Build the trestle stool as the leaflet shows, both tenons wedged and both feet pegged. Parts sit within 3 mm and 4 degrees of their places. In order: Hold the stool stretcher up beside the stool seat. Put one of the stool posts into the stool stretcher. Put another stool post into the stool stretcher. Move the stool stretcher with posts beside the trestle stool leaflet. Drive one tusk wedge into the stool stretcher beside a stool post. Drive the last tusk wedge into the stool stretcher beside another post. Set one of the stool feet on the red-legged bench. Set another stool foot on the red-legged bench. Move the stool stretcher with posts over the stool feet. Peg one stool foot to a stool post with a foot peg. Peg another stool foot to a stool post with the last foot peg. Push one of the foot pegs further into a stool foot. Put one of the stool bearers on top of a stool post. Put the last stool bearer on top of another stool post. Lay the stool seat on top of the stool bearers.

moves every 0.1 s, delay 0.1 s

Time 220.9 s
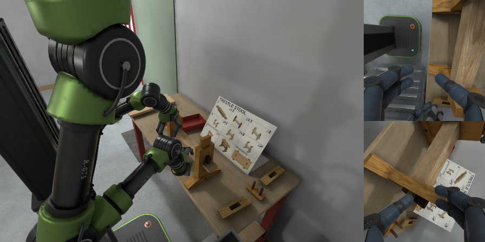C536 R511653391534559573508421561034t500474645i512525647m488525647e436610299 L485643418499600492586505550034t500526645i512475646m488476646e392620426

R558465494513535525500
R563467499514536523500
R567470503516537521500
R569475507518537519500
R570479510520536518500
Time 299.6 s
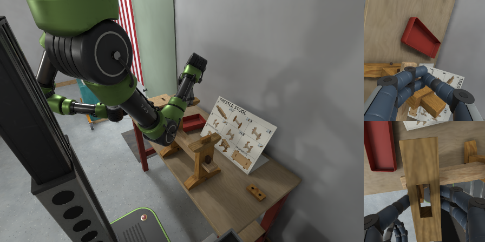C536 R501624466493600498549502413038t500473644i512528646m488528647e479609384 L458644474554566552544425550000t500504644i512496646m488496646e337599437

R470498500500495495500
hold
hold
hold
Rt500526491
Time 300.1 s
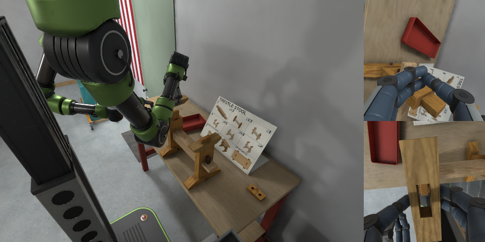C536 R489624468501600498555497417038t500473644i512528646m488528647e473611384 L458644474554566552544425550000t500504644i512496646m488496646e337599437

hold
hold
hold
L499499497
R500498498
L500499497
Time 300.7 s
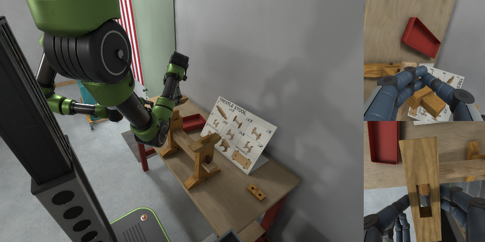C536 R489624468501600497555497417038t500473644i512528646m488528647e473611384 L458644474554566552544425550000t500504644i512496646m488496646e337599437

hold
hold
Lt500500499
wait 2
R499507498500500499500
R499514498
R499520498 Lt500499500
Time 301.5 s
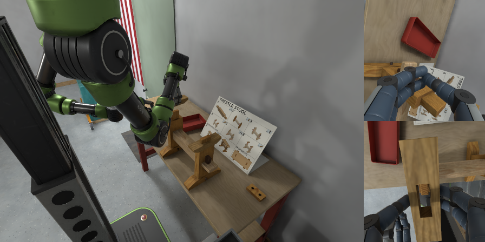C536 R489624468501600498555497417038t500473644i512528646m488528647e472611384 L458643474554566552544425550000t500504643i512496646m488496646e337599438

R500520499501500499500
R500515499
hold
hold
hold
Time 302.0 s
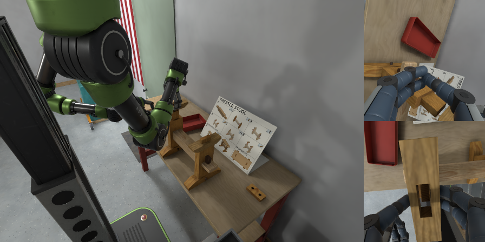C536 R489631468502600498555497417038t500473644i512528646m488528647e471612381 L458643474554566552544425550000t500504644i512496646m488496646e337599438

hold
hold
R500502498500500501500
R500505497 Lt500499500
R500506497
R500506498
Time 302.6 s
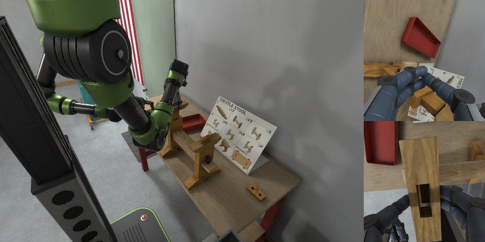C536 R489632468502600498555497417038t500473644i512528646m488528647e471613381 L458643474554566552544425550000t500504644i512496646m488496646e337599438

R500506499
R499507499
R499507498
R499506498m500475491
R500504498
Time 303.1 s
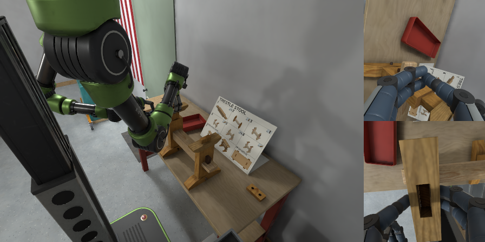C536 R489635468502600498555497417038t500473644i512528646m488528647e471613380 L458643474554566552544425550000t500504644i512496646m488496646e337599438

hold
hold
hold
hold
R499507498
R499516498501500501500
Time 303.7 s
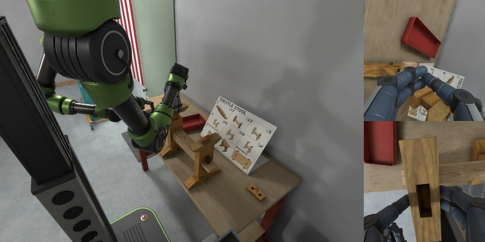C536 R489636468502600498555497417038t500473645i512528646m488527646e471613379 L458643474554566552544425550000t500504644i512496646m488496646e337599438

R499523498
R500525498
R499522499
R499518499501499500500
R499511498
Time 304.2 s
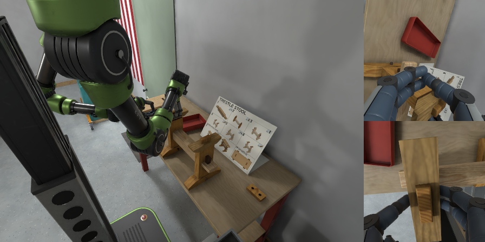C536 R489645468501600498555498417038t500473645i512528646m488527646e470615376 L458643474554566552544425550000t500504644i512496646m488496646e337599438

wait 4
R499500498
R499499498
hold
hold
Rt500520494i500481494m500481494
Rt500507499i500493499m500494499 L499499498
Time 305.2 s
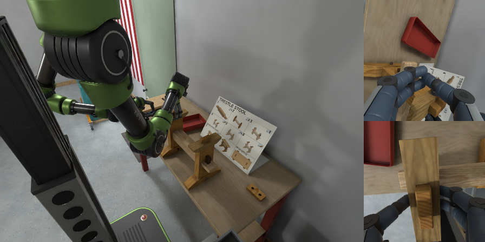C536 R489646468501600499556499417039t500472645i512528647m488528646e470615376 L458643474554566552544425550000t500504644i512496646m488496646e337599438

Rt500499500i500501500m500501500
R499500499t500498500i500502500m500502500
Rt500497500i500503500m500503500
R500500499t500496500i500504500m500504500 Li500501500
Rt500494500i500507500m500507500
Ri500505500m500505500
Rt500496500
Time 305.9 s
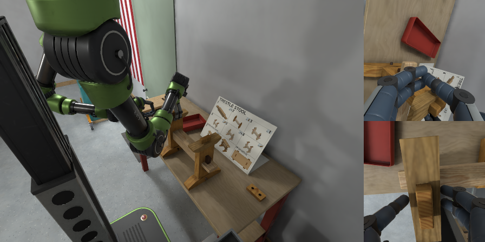C536 R489646468501600499556499417053t500465645i512535647m488535647e470615376 L458643474554566552544425550000t500504644i512496646m488496646e337599438

hold
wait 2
R499488498t500494500i500505500m500505500 L504497492495500502500t500502500i500498500m500498500
R500475498 L510494484489499505500t500517503i500484502m500484502
R507460495500502501500m500505500 L519488471481498507500t500532502i500475501m500472501
R517452490500504502500 L526484459475497509500t500535501i500471501m500467501
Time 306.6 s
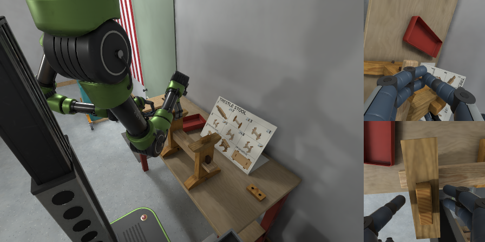C536 R489644468501600499556499417062t500460645i512539647m488538647e470615376 L459643472552569550545428553000t500507645i512493647m488493646e338600440

R536453481501507504500 L532480447474497510500i500476499m500475499
R553460472501509506500i500501500 L536477439475498511500i500483499
R564468463501511507500 L539475434477499510500
R568473458501513506500 L540475432479499509500
R567476454500514505500 L540476432481499508500
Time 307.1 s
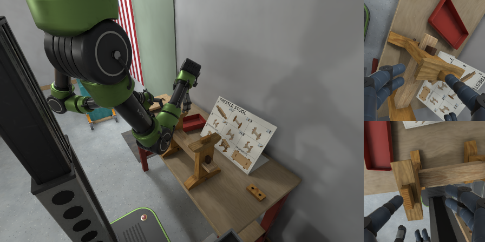C536 R505626459494600501547503412066t500458645i512541647m488541646e479613377 L472635450540589524550457575065t500542646i512460647m488460646e364615447

R565478450500516504500 L540478432482499507500
R562482447500517503500 L541482432483498507500
R561486444501517503500 L541488433484498506500
R559491441501517503500 L540496436486498506500
R558495438501517503500 L537502442488499505500
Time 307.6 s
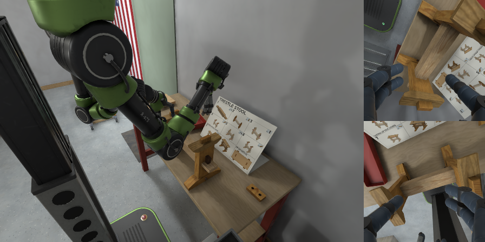C536 R527619440490599504528507404066t500458645i512541647m488541646e486613371 L486629426531595506552478583066t500542646i512459647m488459646e391621439

R556500437501517502500 L530505453491499504500
R555503438501516502500 L522506465493500503500
R555506439501515501500 L513505478495500501500
R555509440500514501500
R557511441500513501500
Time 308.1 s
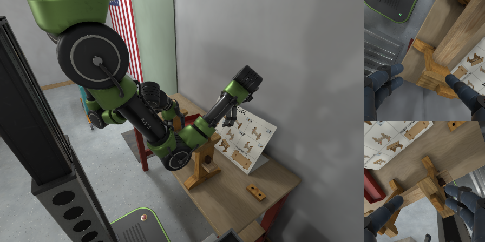C536 R550619415487599509506510401066t500458645i512541647m488541646e493613361 L497630407525597494552492585066t500542646i512459647m488459646e407621431

R557512442500512501500
R559514443500512500500
R560514444500511500500
R561514445501510500500
R561514446501510500500
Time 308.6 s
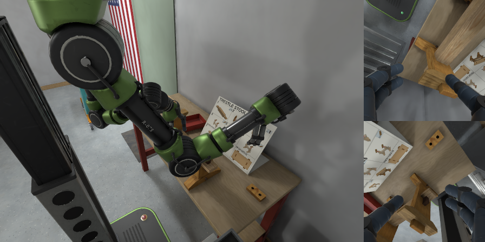C536 R575625390487598512487511401066t500458645i512541647m488541646e504609351 L497631406525597493552493585066t500542646i512459647m488459646e408621431

R558514449500509500500
R554513454500508500500
R544510463500506500500
R534507472500505499500
R520504483
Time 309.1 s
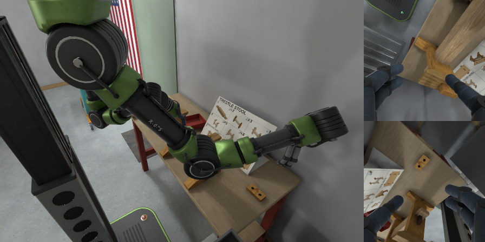C536 R596630371487598515477512403066t500458645i512541647m488541646e517601344 L497631406525597493552493585066t500542646i512459647m488459646e408621431

hold
hold
hold
hold
hold
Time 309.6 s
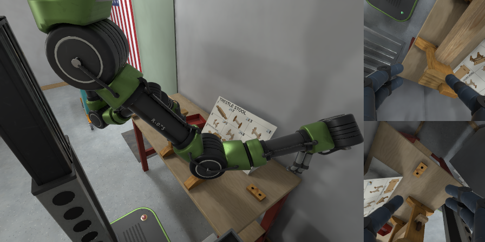C536 R600631367488598515475512404066t500458645i512541647m488541646e518600343 L497631406525596493552493585066t500542646i512459647m488459646e408621431

hold
hold
R498499501 L498499501
R497499502 L498499502
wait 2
L498500501
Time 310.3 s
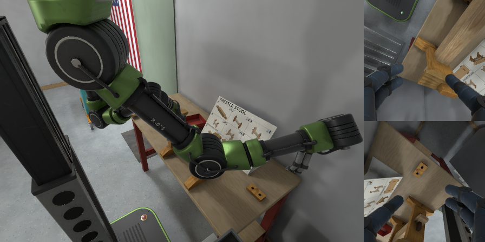C536 R600632368488598515475511404066t500458645i512541647m488541646e518600343 L497631406525597493552493585066t500542646i512459647m488459646e408621431

hold
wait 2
B501501502
B503506507
B506514516
B510522525
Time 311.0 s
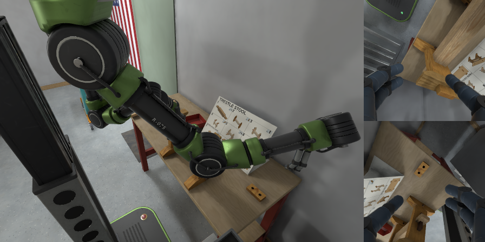C536 R600632371488598515476512404066t500458645i512541647m488541646e518600345 L497631409525597494550492586066t500542646i512459647m488459646e407621432

B513529533
B516536541
R498498503 B519542549
B521548556
B523553561
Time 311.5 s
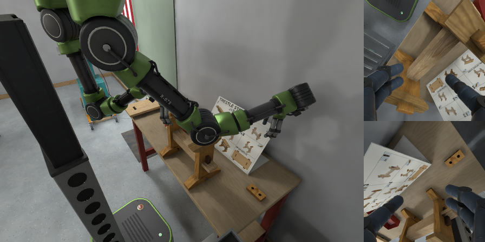C536 R595632421486598513491512401066t500458645i512541647m488541646e518600378 L487631442526597497537493593066t500542646i512459647m488459646e396621449

B524557566
B525560570
B526563573
B527565575
B527566576
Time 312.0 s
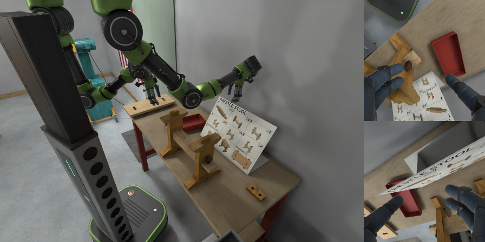C536 R565632510483598508520511403066t500458645i512541647m488541646e502600451 L456631499526597505509493599066t500542646i512459647m488459646e364621481

B526566575
B526564574
B525561572
B524558567
B523554562
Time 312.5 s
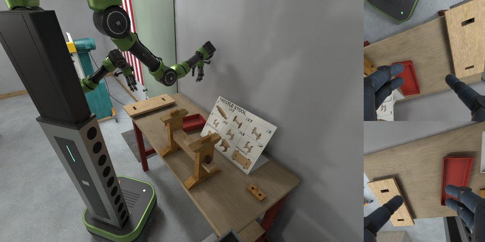C536 R520631576482598504543511411066t500458645i512541647m488541646e477600499 L417631539524597511484493598066t500542646i512459647m488459646e336621497

B521549557
B519543551
B516537543
B514530535
B511523527
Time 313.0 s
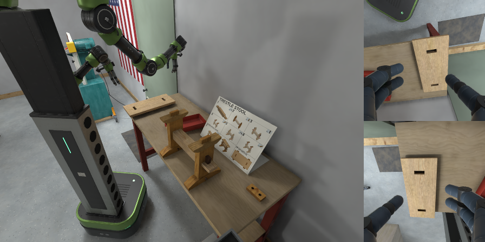C536 R474631619481598500560511420066t500458645i512541647m488541646e445600536 L380631562522596515465493594066t500542646i512459647m488459646e307621507

B507515519
B503507509
hold
hold
hold
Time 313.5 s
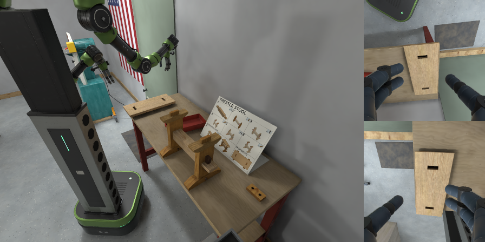C536 R462631627481598499563511423066t500458645i512541647m488541646e434600546 L371631567521596516461493592066t500542646i512459647m488459646e299621508

hold
hold
hold
hold
hold
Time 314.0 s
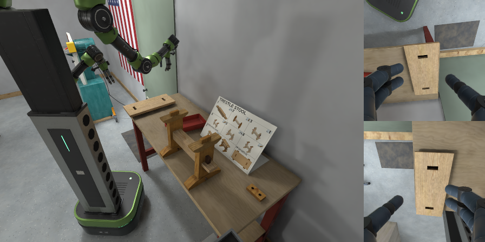C536 R462631628481598499563511423066t500458645i512541647m488541646e435600546 L371631567520597516461493592066t500542646i512459647m488459646e299621508

hold
hold
hold
hold
R498499499 L498500499
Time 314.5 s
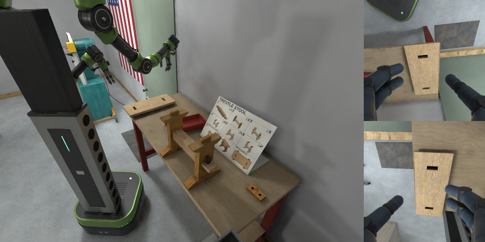C536 R463631627481598499563512423066t500458645i512541647m488541646e435600546 L371631566520597516461493592066t500542646i512459647m488459646e299621508

R499502499e501502501 L499503499e501503501
R499507498e501507501 L499508499e501508501
R499514498e501514501 L499514499e501515501
R499520499e500521501 L499520499e501521501
R499527499e500525501 L499527499e500526500
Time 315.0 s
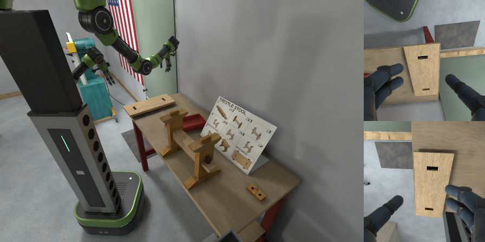C536 R463634627481598499563512423066t500458645i512541647m488541646e435602546 L371634567520597516461493592066t500542646i512459647m488459646e299623508

R499532499e500528500 L499533499e498528499
R499532499e500528500 L499533499e498529499
R499530499e500528500 L499530498e499529500
R499527499e500528501 L499528498e500529500
R499527499e500528501 L499528498e501529500
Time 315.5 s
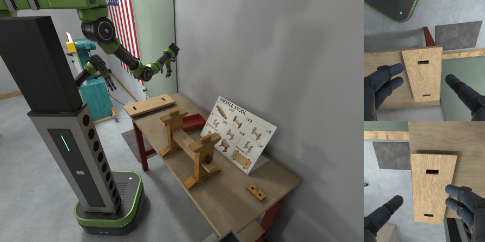C536 R463647627481598499563511423066t500458645i512541647m488541646e434613546 L371646567520597516461493592066t500542646i512459647m488459646e298633508

R499528499e500528501 L499529499e501529500
R499528499e500528501 L499529499e500529500
R499527499e500528501 L499528499e501529501
R499527499e500528501 L499528499e501529501
R499528499e500528501 L499528499e501529501
